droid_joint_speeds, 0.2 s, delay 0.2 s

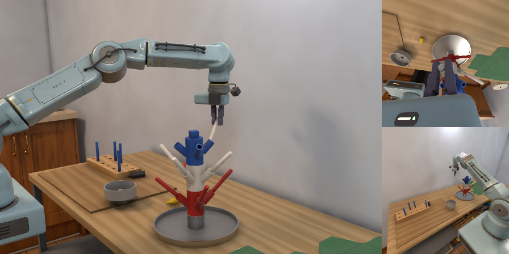R joints 6 58 -34 43 -3 102 94, 710 -201 289, -1 2 -100, 43 -90 -2, 10. Torso joints 582. Base. Camera -105 -1153 521, 58 79 -20, 80 -60 -3

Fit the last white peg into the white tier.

[-0.01, -0.04, 0.00, 0.21, 0.08, -0.20, 0.00, 0.99, 0.000, 0.000, 0.000, 0.00]
